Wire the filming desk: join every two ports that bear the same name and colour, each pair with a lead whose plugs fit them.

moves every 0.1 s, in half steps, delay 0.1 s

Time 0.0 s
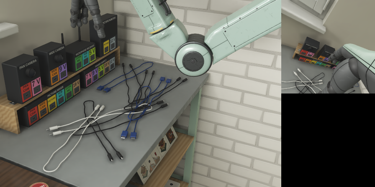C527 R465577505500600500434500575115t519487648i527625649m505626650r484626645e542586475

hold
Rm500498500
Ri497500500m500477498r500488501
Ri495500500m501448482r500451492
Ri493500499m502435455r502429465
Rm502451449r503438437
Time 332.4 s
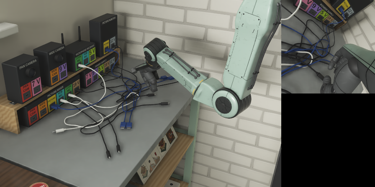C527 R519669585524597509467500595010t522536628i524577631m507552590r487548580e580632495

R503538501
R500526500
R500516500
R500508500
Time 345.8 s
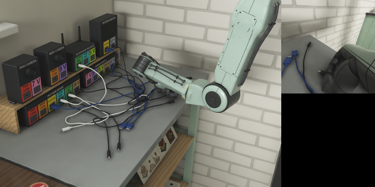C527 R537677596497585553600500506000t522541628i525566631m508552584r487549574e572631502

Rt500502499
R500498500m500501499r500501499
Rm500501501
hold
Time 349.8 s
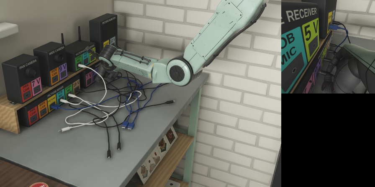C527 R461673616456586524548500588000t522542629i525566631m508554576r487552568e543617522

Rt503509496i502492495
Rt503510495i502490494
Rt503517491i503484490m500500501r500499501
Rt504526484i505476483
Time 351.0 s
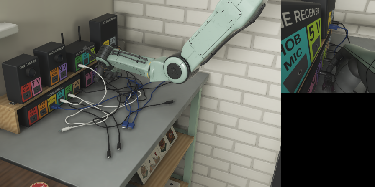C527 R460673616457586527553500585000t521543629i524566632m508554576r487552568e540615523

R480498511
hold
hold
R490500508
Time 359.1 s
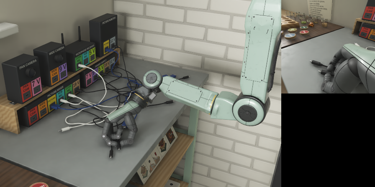C527 R488678492501585448400499497000t523542628i525567630m508552586r486548576e592632486

R500482500m500500496r500500497
R500478500t500503499i501497499m500500496r500501497
R500486500t500502500r500501497
R500494500i500498499m500501499
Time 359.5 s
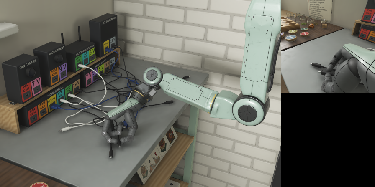C527 R488675492502585447400500497000t523542628i525567631m508552581r486549572e592632485

Rm500501501r500501500
hold
hold
R503476503t500503499i501497499m500500501r500500501
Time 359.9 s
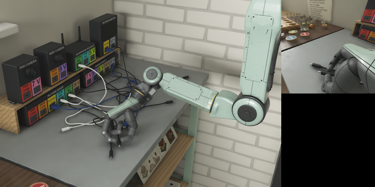C527 R488675492502585447400500497000t522541629i525567631m508553581r486550572e592632486

R507450508500502500500t500505498i501495498m500500499r500500499
R508438523500514500500m500500497r500501497
R506436538499526498500t501506497i501494497
R504444551499536498500t501507496i501493496m500500497r500501497
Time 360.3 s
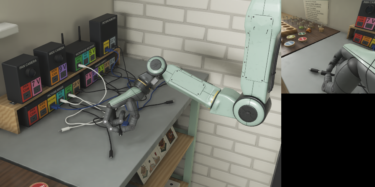C527 R489664496498585447400500504000t522542629i525567631m508553579r486551570e593632485

R501456559499540498500t501508496i501492496m500501497
R499468561499542498500t501509496i501491495
R496476565501544497500t501510495
R495480567501544497500i502490494
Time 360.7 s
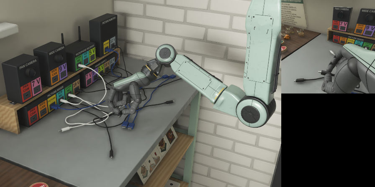C527 R489655509483585450406501534000t522542628i525566631m508554576r486551568e595632483

R494484570499544498500t501511495i502489494r500501499
R494488570499544498500
R491492568502544499500
R490494571502544499500
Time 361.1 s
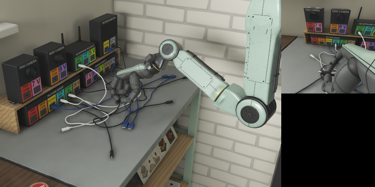C527 R487651524468585457423503563000t522542628i525566631m508554576r486552567e595632482

R490498571501544497500
R488500571501544497500
R486504572499544498500
R484506573499544498500
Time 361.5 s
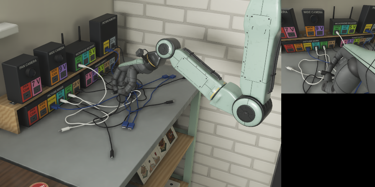C527 R484650540457585470447504585000t522542628i525566631m508554576r486552567e593632484

R484506573502544499500
R484508573502544499500
R482512573499544498500
R479514575499544498500
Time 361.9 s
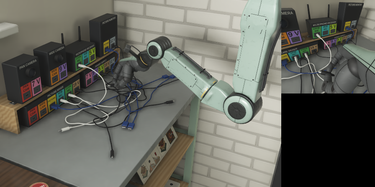C527 R481652557450585484478505597000t522542628i525566631m508554576r486552567e587633489

R478518573501544497500
R476520573501544497500
R474522574500542500500
R472526575500542500500
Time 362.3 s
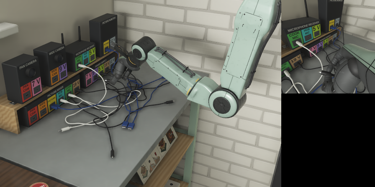C527 R476655574448585500511506599000t522542628i525566631m508554576r486552567e576632496

R468532574499542498500
R463538573499540498500
R460542570500536500500
R460546562500524500500
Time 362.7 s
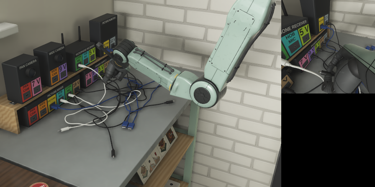C527 R469663591450585515540507591000t522542628i525566631m508554576r486552567e562628505

R460548549501512497500
R467540534
R475530519
R486516509500500500500
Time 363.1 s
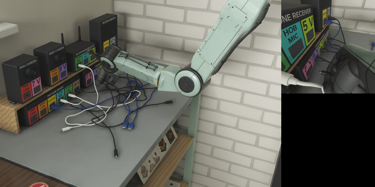C527 R461672601452586519547507588000t522542628i525566631m508554576r486552567e550623513

Ri502490495
Rt501507497i502493496
Rt501505498i501494497
hold
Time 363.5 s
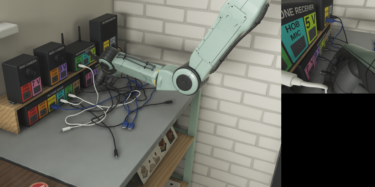C527 R460673602452586519548507588000t522542628i525566631m508554576r486552567e548622514

R498502501
R491504503500504500500
R481504506500510500500
R478502509
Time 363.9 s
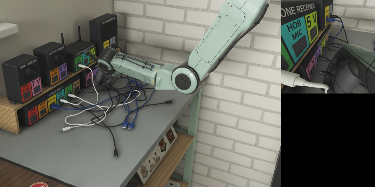C527 R459674602453586520549507587000t522542629i525566631m508554576r486552567e547621515

R480500509
R485500507
R491498505
R494500502
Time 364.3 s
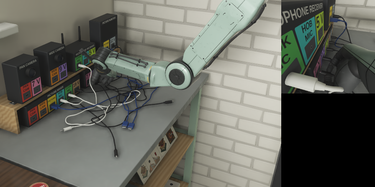C527 R455674604453586521551507586000t522542629i525566631m508554576r486552567e542618517

R492500503t501507497i501493497
Rt501508497i501492496
Rt502509496i502491495
Rt502510496i502490495
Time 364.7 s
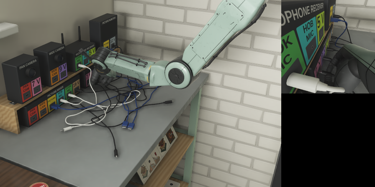C527 R455674604453586521551507586000t521542628i525566631m508554576r486552567e541617518

Rt502511495i502489494
Rt502512495
hold
R498498501
R502498499
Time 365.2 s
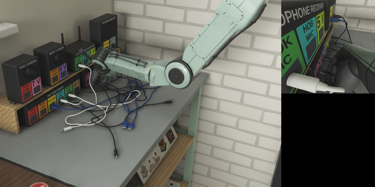C527 R455674604453586521551507586000t521542628i525567631m508554576r486552567e541617518

R501498497
R499496498t502510495i502489494
R496494501t502507497i502492496
R494496502t501505498i501494497
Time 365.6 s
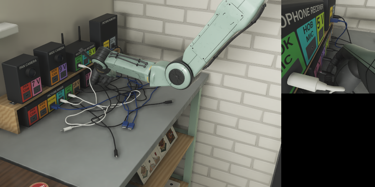C527 R455673604453586521551507586000t521543629i525567631m508554576r486552567e541618517

R492498503t501506497i501493496
R493500504t501507497i501492496
Rt502509496i502491495
Rt502510496i502490495
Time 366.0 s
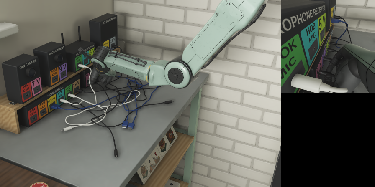C527 R454673604453586521551507586000t521542629i525567631m508554576r486552567e541617518

R496498501t502511495i502489494
Rt502512494i502488493
Rt503514493i503486492
R496498501500502500500t504522487i505478485m500499501r500499501
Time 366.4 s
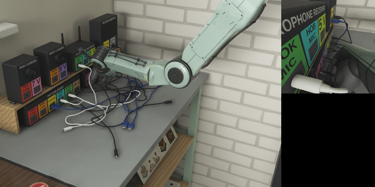C527 R454673604453586521551507586000t521542629i524567631m508554576r486552567e541617518

Rt505528482i506473480m500500501
Rt506529482i507473479
R494498502
R492496503500502500500t506529481i507472478m500500499r500500499
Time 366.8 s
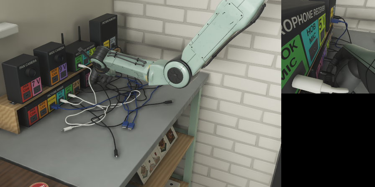C527 R454673604453586522552507585000t521543629i525566632m508554577r486551568e540617518

R489496504
R485496507500502500500
R482496508501502502500
R480496511
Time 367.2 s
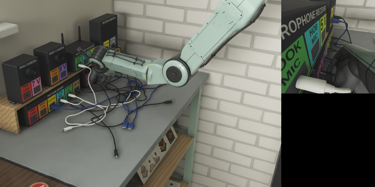C527 R453673604454586522553507584000t520543629i524567632m508554576r486551567e539616518

R480496511
R480496511
hold
hold
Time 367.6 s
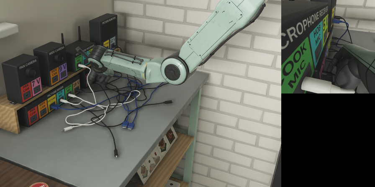C527 R452673605454586523554507584000t520544628i524567632m508554576r486551567e537615519

R487498506
R494500502
R498500501500500500500
R500500500
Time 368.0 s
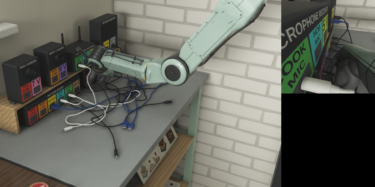C527 R452673605453585523554507584000t520544628i524567632m508554576r486551567e538615519

hold
R500502500
hold
hold
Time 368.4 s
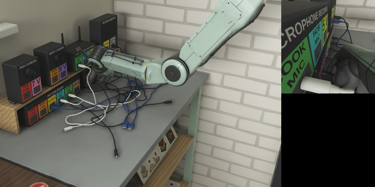C527 R452673605453586523554507584000t520544629i524567632m508554576r486551567e538616519

R498500501t506526483i506474480m500500501r500500501
R496500501t504515491i503486489m500499506r500499505
Rt503500498i500502496m500499510r500499506
R494500502t502494500i499508498m500501509r500496509
R498498501t501493500i497509499m500500508r500498508
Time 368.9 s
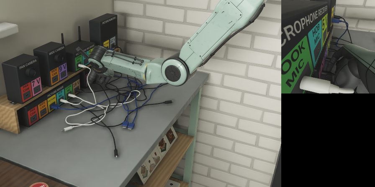C527 R452673605454586523554507584000t521543628i526568630m508553583r486550572e538615519

R508500497t501493502i498508501r500499506
R522498491i499502501m500499503
R535490484t500500501
R543478477t500501500
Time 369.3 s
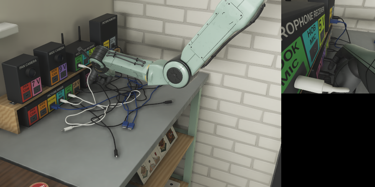C527 R455672603454586523554507584009t523536629i523576631m508553589r486548579e540617518

R545466477
R538460481
R525462487
R513476494
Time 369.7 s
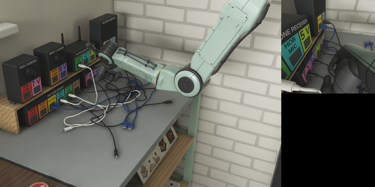C527 R464665599453585523554507584008t522537629i523576631m508553589r486548579e549623512

hold
hold
hold
R505480490t500498500i500502500
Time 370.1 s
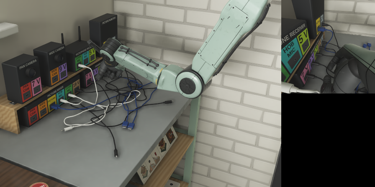C527 R465663598454586523554507584008t522537629i523576631m508553589r486548579e550623512

R509458476500496500500
R508448453500482500500
R503450432502468499500
R494458413504458499500
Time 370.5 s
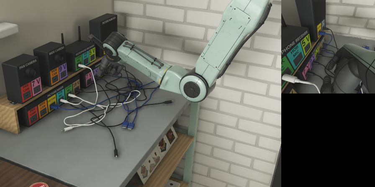C527 R466654591452586519546507589010t522536629i524577631m508553589r486548579e553625509

R484470402502450499500
R478482396503448501500
R475490394503448501500
R473500395503448501500
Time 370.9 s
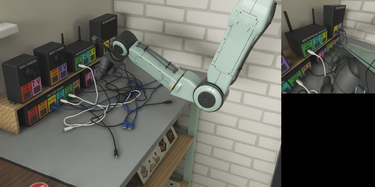C527 R462648568448585503512504599010t522536629i524577631m508553589r486548579e563629501

R472506396503448501500
R470516396501448502500
R468524397501448502500
R466534399501450504500
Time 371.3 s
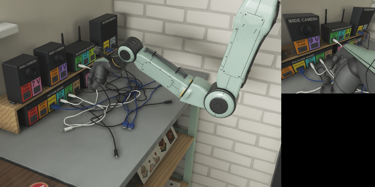C527 R456650545450586485473502596010t522536629i524577631m508553589r486548579e571631495

R466546406501454504500
R472554423501464502500
R478558442499474503500
R486550465
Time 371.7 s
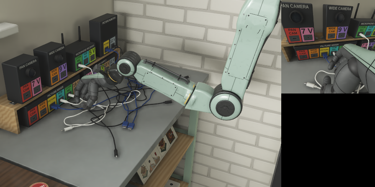C527 R450660525456585472445500584010t522536629i524577631m508553589r486548579e575632493

R492540484498496501500
R496522495
hold
R500502500
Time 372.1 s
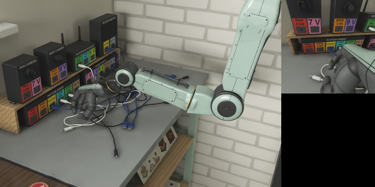C527 R448667522457585470442500582010t522536629i524577631m508553589r486548579e575632492

hold
hold
hold
R492506494506500504500
R482512485511500509500
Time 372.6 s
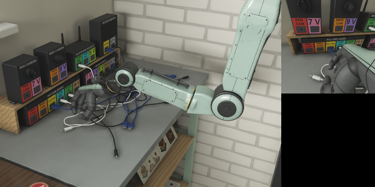C527 R448667522457585470442500582010t522536629i524577631m508553589r486548579e576632492

R475520475514500510500
R470528472514500510500
R473534475511500507500
R479534482
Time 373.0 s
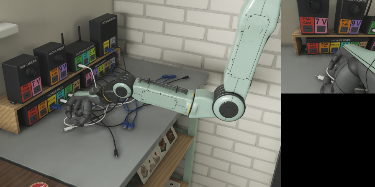C527 R443671518451584478443488581010t522536629i524577631m508553589r486548579e576632491

R488526489
R499518496
R508512493497494499500
R513504487497486497500
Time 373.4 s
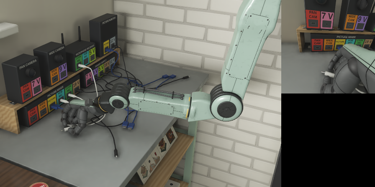C527 R440677515450584479443486581010t522536629i524577631m508553589r486548579e574632491

R515504487494482494500
R514504485489480493500
R514504485488482489500t499498501
R513504489488486489500
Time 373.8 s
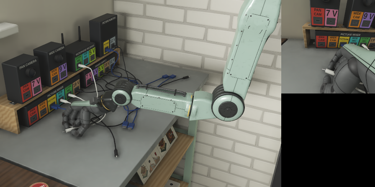C527 R443678512456585469433492574009t523537628i524577631m508553589r486548579e575632491

R508504499492492494500r500500501
R504504507497496497500t499498501
R505506509
R508508510
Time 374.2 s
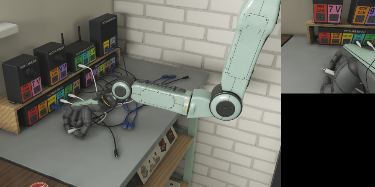C527 R445678511463585462428500569011t523535629i524577631m508553589r486548579e574632492

Rt498500500
hold
hold
R504506505500504500500r501500501
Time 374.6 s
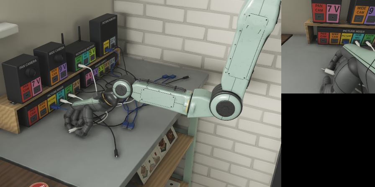C527 R446678512464585462427500569011t523535629i524577631m508553589r486548580e574632492

R505502509500508500500
R506502511498510501500t498500500
R506504511498508501500t498500500
R504506507500506500500
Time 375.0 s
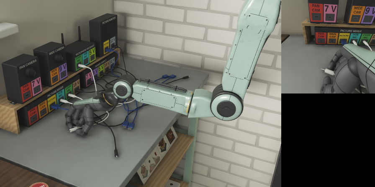C527 R446678513462585463431500572011t522535629i524577631m508553589r487548580e575632492

R503508503r499500500
Rt499500500
hold
hold
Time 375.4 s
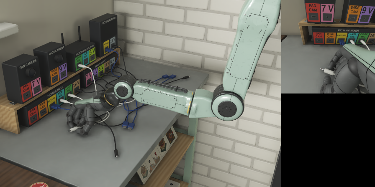C527 R447678514461585465433500574011t522535628i524577631m508553589r486548580e575632492

hold
Rt500503501i500496500
Rt500504501i500495500
Ri500495500
Rt500503500i501494500
Ri501494500
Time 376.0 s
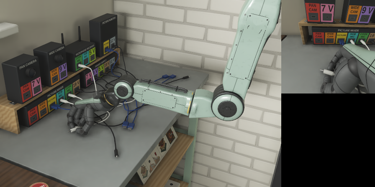C527 R447678514461585465433500574005t523539629i524573631m508553589r486548580e575632492

R500508500i501494500
Rt499502500i500494499
Rt499503500i500494499
Rt499499500i500499499
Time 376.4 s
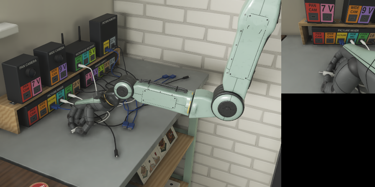C527 R447678514461585465433500574001t523540629i524567631m508553589r486548579e575632492

Rt500502499i501496498m500500499r500500499
Rt500505498i501494497m500500496r500500496
hold
R502504499m500500496r500500496
